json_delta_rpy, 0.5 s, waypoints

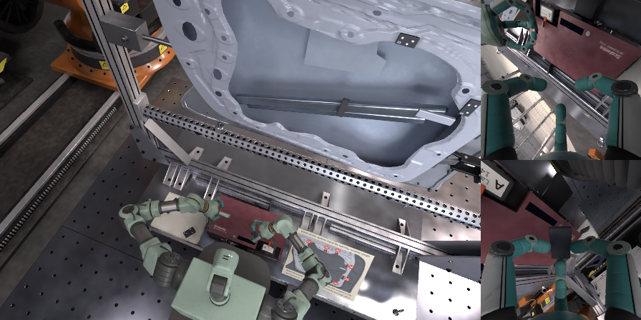R 436 -11 552, -15 54 -83, -22 80 56, 30, tips 0 -25 133, 20 12 133, -17 10 131. L 444 175 662, 34 -51 -79, -67 46 -58, 47, tips 0 32 133, 27 -16 133, -27 -16 132. Base. Camera -104 -77 2155, 51 16 -85, 37 -93 4

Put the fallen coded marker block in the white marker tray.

{"right": {"position": {"x": -13.0, "y": 5.6, "z": 80.0}, "rotation": {"roll": 17.6, "pitch": 11.6, "yaw": -8.8}, "grip": 0.11, "thumb": {"thumb_x": 0.0, "thumb_y": 4.1, "thumb_z": -1.8}, "index": {"index_x": -3.0, "index_y": -4.0, "index_z": -2.0}, "middle": {"middle_x": 0.4, "middle_y": -0.7, "middle_z": -0.1}}, "left": {"position": {"x": -44.7, "y": -50.1, "z": 30.0}, "rotation": {"roll": -21.9, "pitch": 17.2, "yaw": -3.8}}}
